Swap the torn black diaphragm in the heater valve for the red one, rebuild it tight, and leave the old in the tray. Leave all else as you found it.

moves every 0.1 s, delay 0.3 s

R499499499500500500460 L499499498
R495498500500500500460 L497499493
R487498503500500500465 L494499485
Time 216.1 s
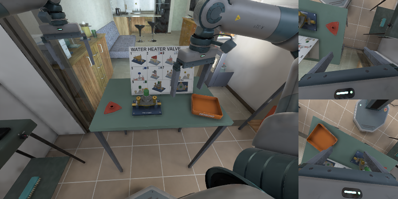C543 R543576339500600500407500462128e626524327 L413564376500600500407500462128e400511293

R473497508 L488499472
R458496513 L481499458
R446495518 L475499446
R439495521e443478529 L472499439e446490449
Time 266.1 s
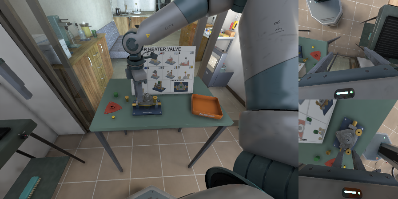C543 R489596350500600500545500411022e567494339 L384564310500600500407500462128e352510232

R501499500500420500500e508527515
R501499500500420500500
R501499500500420500500
R501499500500420500500e505524512
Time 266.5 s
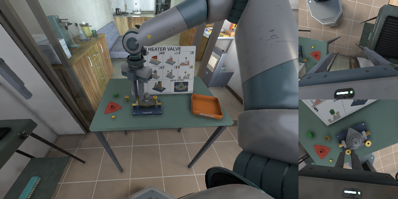C543 R489596350500600500595500470022e571502344 L384564310500600500407500462128e352510232

R501499500500420500500
R501499500500420500500
R501499500500420500500e503521510
R501499500500420500500
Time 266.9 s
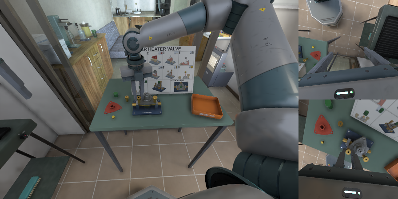C543 R489596350500600500585500553022e572509347 L384564310500600500407500462128e352510232

R501499499500420501500
R501499499500420500500e502520508
R501499499500420500500
R501499499500420500500e500517506
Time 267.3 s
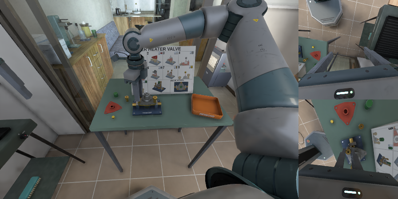C543 R490596350500600500516500599022e574516350 L384564310500600500407500462128e352510232

R501499499500420500500
R501499499500420500500
R501499499500419500500e499518506
R501499499500419500500
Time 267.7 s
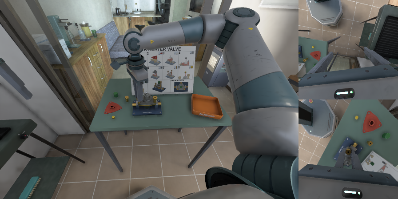C543 R490596350500600500436500577022e574522352 L384564310500600500407500462128e352510232

R501499499500420500500e498516505
R501499499500420500500
R501499499500420500500e498514504
R501499499500420500500
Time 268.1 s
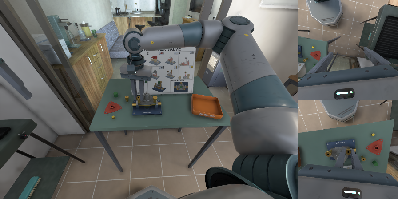C543 R489596350500600500400500501022e575527354 L384564310500600500407500462128e352510232

R501499499500424499500
R502499499500444500500
R502499499500467500500
hold
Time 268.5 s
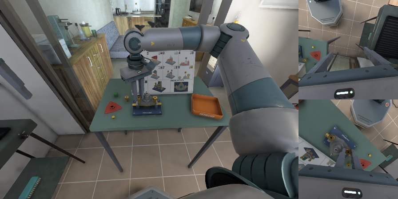C543 R489596350500600500434500425022e575531355 L384564310500600500407500462128e352510232

hold
hold
hold
R502499499500524500510e498492498
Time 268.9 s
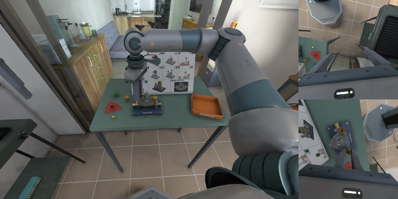C543 R489596350500600500467500406022e575533356 L384564310500600500407500462128e352510232

R502499499500548500500
R501499499500568500500
R501499499500576500500e498487497
R500499499500578500500
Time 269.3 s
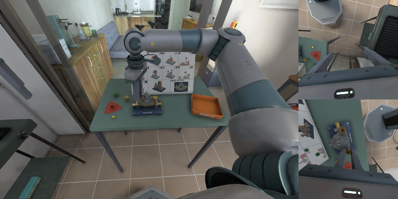C543 R490596350500600500459500409032e575532355 L384564310500600500407500462128e352510232

R501499500500579500500e498485496
R501499499500580500500
R501499499500580500500e499484495
R501499499500580500500
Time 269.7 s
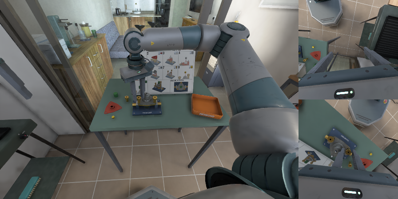C543 R490596350500600500406500466032e574528354 L384564310500600500407500462128e352510232

R500499500500580501500
R501499500500580501500e498485495
R500499499500580501500
R501499499500580500500e497482494
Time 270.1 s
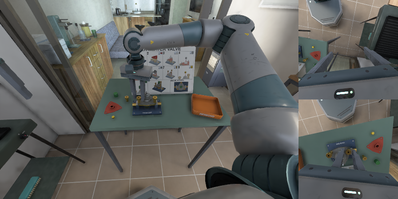C543 R490596350500600500413500549032e574522353 L384564310500600500407500462128e352510232

R501499499500580500500
R501499499500580500500e496480492
R501499499500580500500
R501499499500580500500
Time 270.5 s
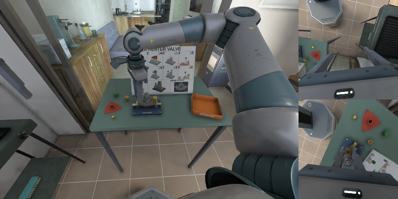C543 R489596350500600500480500598032e574517351 L384564310500600500407500462128e352510232

R501499500500581500500e495479491
R501499500500582500500
R501499500501583500500
R501499499501584500500e492476489
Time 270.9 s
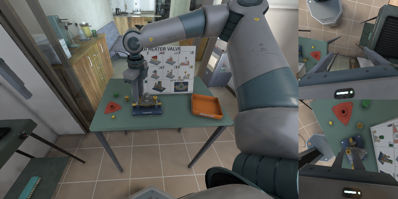C543 R490596350500600500561500579032e573511348 L384564310500600500407500462128e352510232

R501499499501584500500
R501499499500584500500e489474486
R501499499500584500500
R501499500500569500500
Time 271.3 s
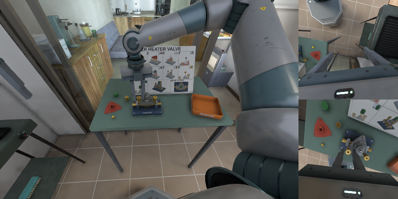C543 R489596350500600500600500503032e571503345 L384564310500600500407500462128e352510232

R501499500500524500500
R501499499500476500468
R501499500500440500500e508521513
R501499500500424500500
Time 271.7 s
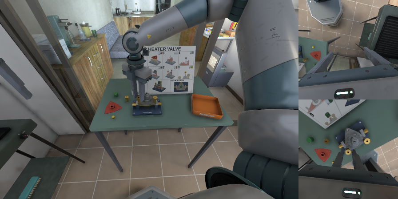C543 R489596350500600500569500428032e568496340 L384564310500600500407500462128e352510232

R501499500500418500500
R501499500500417500500e508527514
R501499500500416500500
R501499500500417500500e505524512
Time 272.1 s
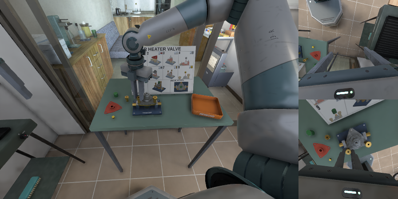C543 R489596350500600500597500475023e571503344 L384564310500600500407500462128e352510232

R501499500500418500500
R501499500500419500500
R501499500500419500500e502522509
R501499500500420500500
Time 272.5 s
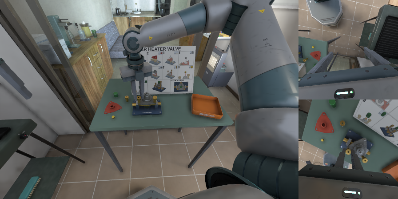C543 R489595350500600500580500560023e573510348 L384564310500600500407500462128e352510232

R501499499500420500500
R501499499500420500500e500518507
R501499499500420500500
R501499499500420500500
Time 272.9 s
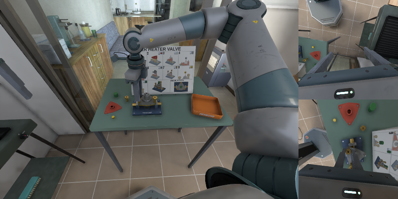C543 R490595350500600500506500600023e574517351 L384564310500600500407500462128e352510232

R501499499500420500500e499519507
R501499499500420500500
R501499499500420500500e498515505
R501499499500420500500
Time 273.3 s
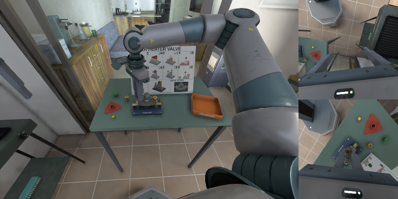C543 R490595350500600500429500570023e575523353 L384564310500600500407500462128e352510232

R501499499500420500500
R501499499500420500500e498516505
R501499499500420500500
R501499499500421500500
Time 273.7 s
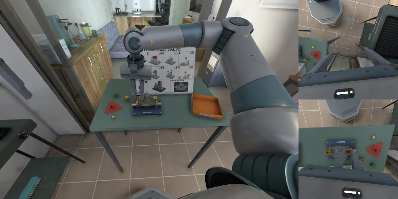C543 R489595350500600500400500492023e575527354 L384564310500600500407500462128e352510232

R501499499500431500500e498511503
R501499499500453500500
hold
hold
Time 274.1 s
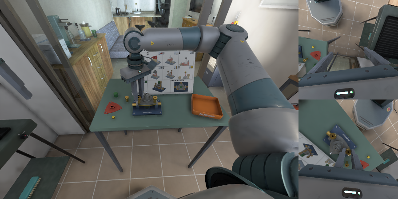C543 R489596350500600500441500420023e574532355 L384564310500600500407500462128e352510232

hold
hold
hold
R502499499500524500510
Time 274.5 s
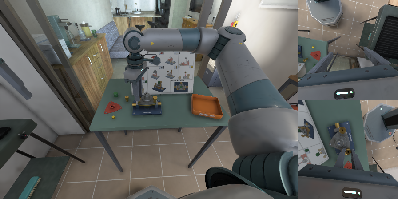C543 R489595350500600500468500405023e574532356 L384564310500600500407500462128e352510232

R502499499500548500509
R502499499500568500500e500489497
R501499499500576500500
R501499499500579500500
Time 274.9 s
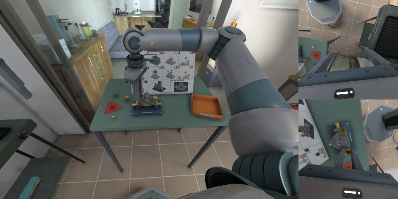C543 R489595350500600500459500409033e574532355 L384564310500600500407500462128e352510232

R500499500500580500500e499485496
R501499500500581500500
R501499499500581500500
R501499499500580500500e499484495
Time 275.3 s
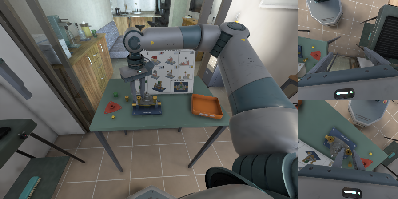C543 R490595350500600500406500466032e574528354 L384564310500600500407500462128e352510232

R500499499500580500500
R501499499500580500500
R500499499500580500500e498484495
R501499499500580500500
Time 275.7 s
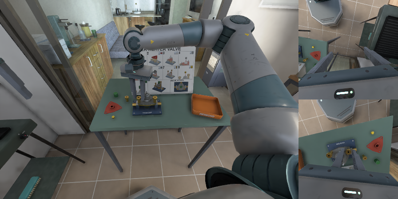C543 R490595350500600500413500550032e574522353 L384564310500600500407500462128e352510232

R501499500501580500500
R501499499501581500500e497481493
R501499499501581500500
R501499499500581501500e496479491
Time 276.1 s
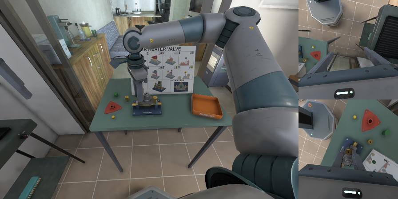C543 R489595350500600500481500598032e574517351 L384564310500600500407500462128e352510232

R501499500500580501500
R501499500500580501500
R501499500500580500500e493478490
R501499499500580500500
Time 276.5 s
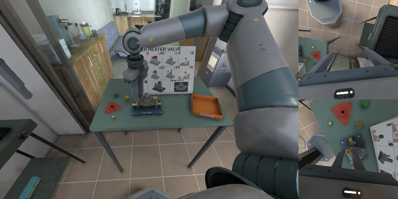C543 R489596350500600500562500578032e573511348 L384564310500600500407500462128e352510232

R501499499500580500500
R501499499500580500500e490476487
R501499499500573500500
R501499500500533500500
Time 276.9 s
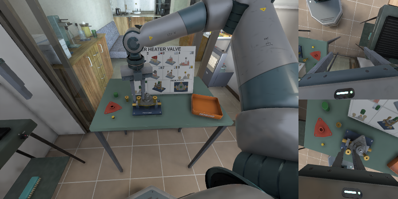C543 R489596350500600500600500504032e571504345 L384564310500600500407500462128e352510232

R501499500500486500468
R501499500500448500500
R501499500500429500500e506523513
R501499500500422500500
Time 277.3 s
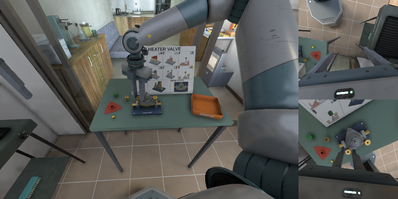C543 R490595350500600500582500443032e570499342 L384564310500600500407500462128e352510232

R501499500500420500500
R501499500500420500500e505524512
R501499499500420500500
R501498499500420501500
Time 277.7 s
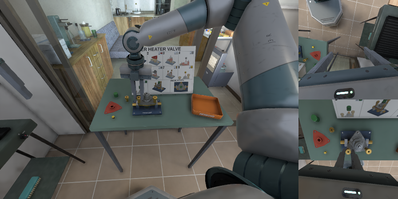C543 R489595350500600500599500512023e572506346 L384564310500600500407500462128e352510232

R501498499500419501500e503521509
R501499499500420500500
R501499499500420500500
R501499499500420500500e501520508
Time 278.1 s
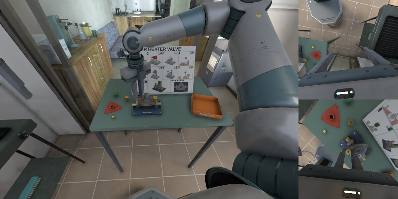C543 R489595350500600500556500583023e574514349 L384564310500600500407500462128e352510232

R501499500500420500500
R501498500500420500500
R501499499500420500500e500518506
R501498499500419500500
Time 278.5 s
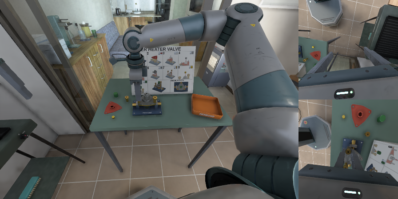C543 R489595350500600500474500596023e574519352 L384564310500600500407500462128e352510232

R501499499500419500500e499515505
R501498499500419500500
R501499499500420500500
R501499499500420500500e498516505
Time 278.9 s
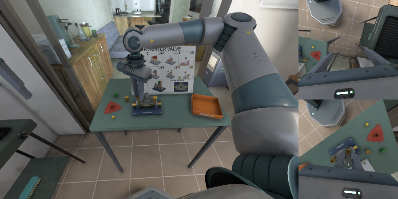C543 R489595350500600500410500543023e574524353 L384564310500600500407500462128e352510232

R501499499500420500500
R501498499500420500500
R501498500500424500500e498514504
R501499500500444500500
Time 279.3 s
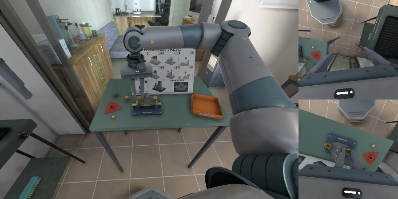C543 R489595350500600500409500459023e574530355 L384564310500600500407500462128e352510232

R501499500500467500500
hold
hold
hold
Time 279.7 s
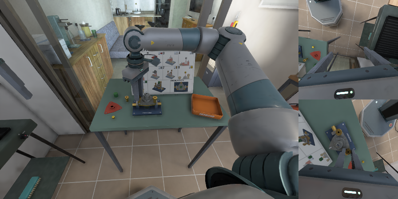C543 R490595350500600500461500408023e574533356 L384564310500600500407500462128e352510232

hold
R501494499501505500500
R500488499501511500500
R499484498501524500500
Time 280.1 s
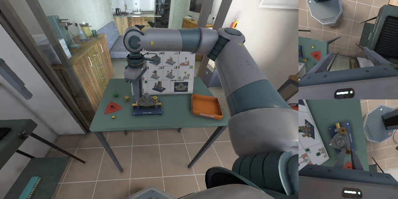C543 R490595350500600500467500405023e574533356 L384564310500600500407500462128e352510232

R495483496500537500500e494479495
R485489491500551500500e484474495
R474497486500560500500e473474496
R464510481500565501500e462482498
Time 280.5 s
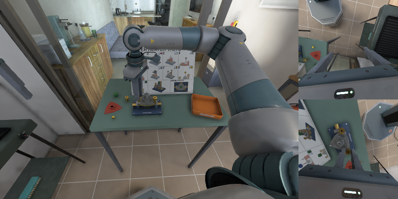C543 R489592350500600500454500411023e573530355 L384564310500600500407500462128e352510232

R459522478500567501500e456490500
R461534479500569501500e457500502
R468543482500571501500e461504502
R477545487500573501500
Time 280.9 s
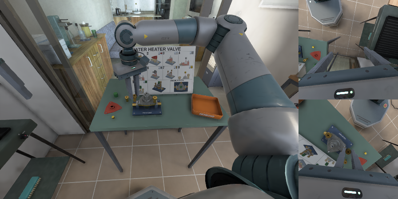C543 R481592346501600500411501455023e564523354 L384564310500600500407500462128e352510232

R487541492500575501500
R494532495500571501500
R498522498500562501500e492501500
R500514499500547501500
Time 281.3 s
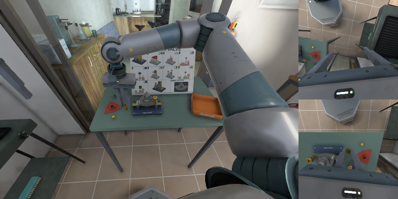C543 R471604340501600500404501529023e553524354 L384564310500600500407500462128e353510232

R501508499500529500500
R501505499500515500500
R501502499
hold
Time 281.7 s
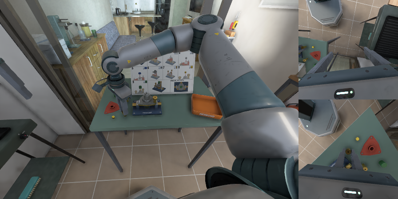C543 R470612340500600500441500580023e551524354 L384564310500600500407500462128e352510232

hold
hold
R501499500
hold
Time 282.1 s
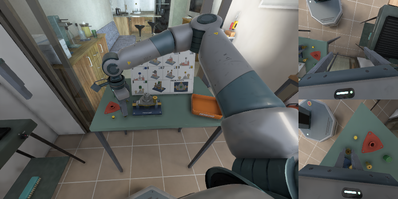C543 R470613340500600500448500585023e551524355 L384564310500600500407500462128e352510232

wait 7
R501499499500500500510
R501499499500500500509
hold
hold
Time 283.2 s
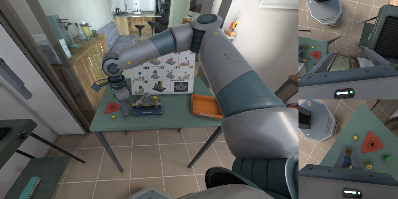C543 R470612340500600500448500585031e551524354 L384564310500600500407500462128e352510232

R501495500500507500500
R501488499501519500500
R505475500501536500500
R511460502501554500500e513467488
